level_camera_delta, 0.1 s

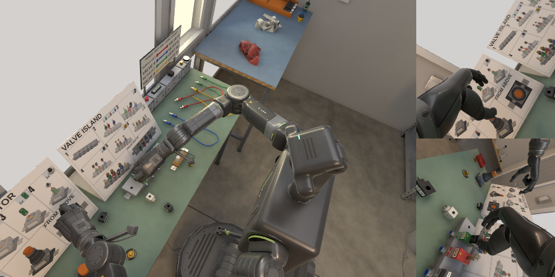R -102 951 508, -47 87 14, -44 -10 -89, 33, tips 15 23 124, 24 71 125, 6 71 125, -10 41 62, -22 40 57. L -270 847 263, -50 85 15, 51 43 -74, 65, tips 15 -7 124, 23 -87 125, 7 -86 125, -10 -40 66, -22 -39 59. Base. Camera 1065, 14 79 59, 99 -17 0

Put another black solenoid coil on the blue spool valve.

R546500466486503501506t500497500i500503500m501503500r500500502l500500501 L500500500500500500500t500500500i501499500m500500500r500500500l500500500 B500500500
